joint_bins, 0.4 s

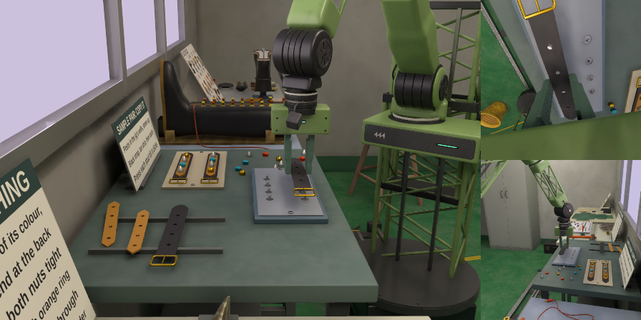R joints -2 37 109 0 33 -36, 807 25 852, 1 0 -100, 63 -78 1, 30. Torso joints 553. Base. Camera 1618 528 1181, -74 -60 -30, -63 78 0

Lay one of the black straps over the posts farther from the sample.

128 127 133 128 124 128 65 128 128 128 128
